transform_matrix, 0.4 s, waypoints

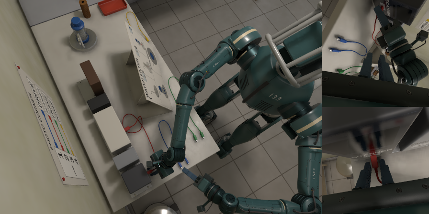R 661 23 52, 50 -3 -87, -7 -100 0, 21. L 543 109 143, 23 -86 -46, 31 -38 87, 16. Base. Camera 731 68 1134, -24 -25 -94, -84 54 7
right matrix: 0.863 -0.067 0.501 0.661 -0.060 -0.998 -0.031 0.023 0.502 -0.004 -0.865 0.052; gripper: 0.021
left matrix: 0.924 0.309 0.227 0.543 0.339 -0.380 -0.861 0.109 -0.180 0.872 -0.456 0.143; gripper: 0.016
base: 0.000 0.000 0.000

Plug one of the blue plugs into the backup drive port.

right matrix: 0.863 -0.068 0.500 0.660 -0.061 -0.998 -0.031 0.021 0.501 -0.003 -0.865 0.065
left matrix: 0.922 0.315 0.224 0.543 0.340 -0.385 -0.858 0.109 -0.184 0.868 -0.462 0.143
